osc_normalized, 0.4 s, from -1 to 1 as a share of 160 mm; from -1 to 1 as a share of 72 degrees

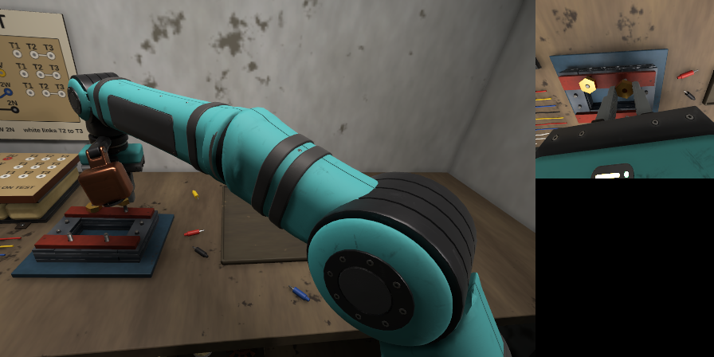R 549 769 99, 1 0 -100, 34 -94 0, 27. Camera 53 405 465, 87 6 -48, 11 -99 7

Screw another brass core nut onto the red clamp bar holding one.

[0.001, -0.002, -0.077, 0.000, 0.000, 0.000, 0.69]
